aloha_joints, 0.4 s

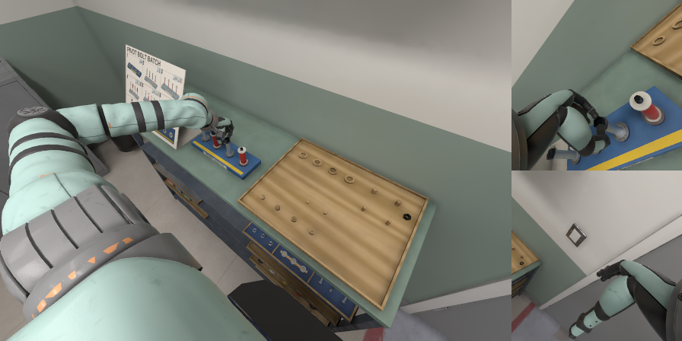R joints 104 99 -51 105 140 -117 75, 405 -351 507, 0 0 -100, 100 0 0, 81, tips 13 -10 103, 18 89 104, 3 90 105. L joints 0 87 -13 106 71 -52 58, 428 498 92, -2 0 -100, -97 -23 2, 6, tips 15 -25 90, 15 -51 91, 5 -37 58. Torso joints 280. Base. Head 40 47. Camera 97 51 583, 46 44 -77, 64 -76 -6
[0.001, 1.526, -0.223, 1.846, 1.234, -0.904, 1.006, 0.07, 0.015, -0.025, 0.090, 0.015, -0.051, 0.091, 0.005, -0.037, 0.058, 1.807, 1.729, -0.895, 1.841, 2.435, -2.039, 1.301, 1.00, 0.013, -0.010, 0.103, 0.018, 0.089, 0.104, 0.003, 0.090, 0.105, 0.280, 0.000, 0.000, 0.000, 0.702, 0.819]

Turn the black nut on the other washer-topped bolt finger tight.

[0.072, 1.406, -0.142, 1.548, 2.069, -1.026, -0.414, 0.00, 0.015, -0.032, 0.088, 0.016, -0.045, 0.089, 0.005, -0.037, 0.055, 1.809, 1.727, -0.895, 1.839, 2.436, -2.042, 1.302, 1.00, 0.013, -0.010, 0.103, 0.018, 0.089, 0.104, 0.003, 0.090, 0.105, 0.279, 0.000, 0.000, 0.000, 0.701, 0.819]
